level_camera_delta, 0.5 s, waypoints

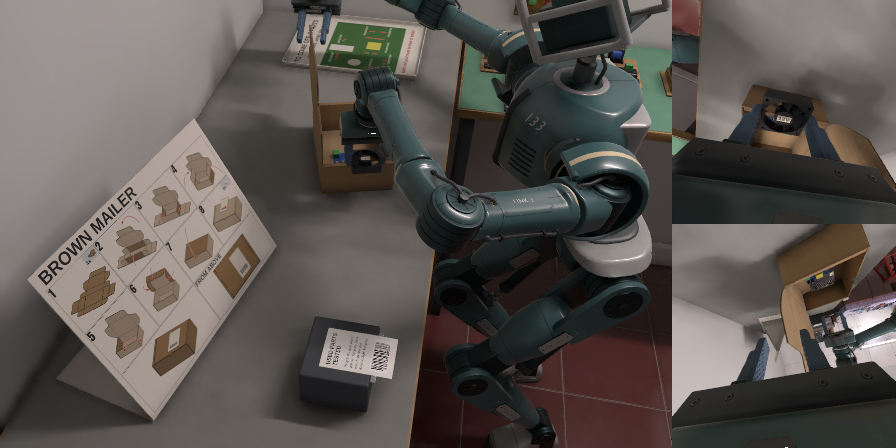R -49 748 1423, -13 55 -83, 98 -4 -18, 44. L 68 829 1077, -3 96 27, -99 -1 -10, 59. Base. Camera 946, 1 69 73, 100 -1 0

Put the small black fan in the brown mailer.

R500500500 L473514677500500500493 B500500500
